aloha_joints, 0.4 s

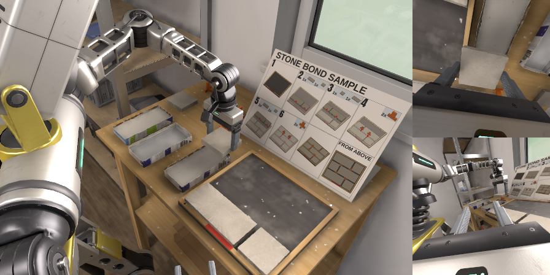R joints 13 85 -56 117 8 62 -137, 282 -182 144, 9 98 16, 100 -9 0, 52. L joints 104 48 -112 102 -83 77 -99, 450 225 91, 0 0 -100, -50 87 0, 90. Torso joints 386. Base. Camera 234 -462 726, 18 73 -66, 97 -24 0
[1.814, 0.834, -1.960, 1.776, -1.455, 1.339, -1.726, 0.82, 0.225, 1.482, -0.971, 2.036, 0.145, 1.086, -2.396, 0.48, 0.386, 0.000, 0.000, 0.000]

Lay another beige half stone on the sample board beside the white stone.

[1.761, 0.530, -1.942, 1.703, -1.439, 1.279, -1.519, 0.68, 0.225, 1.485, -0.970, 2.039, 0.147, 1.084, -2.396, 0.48, 0.386, 0.000, 0.000, 0.000]
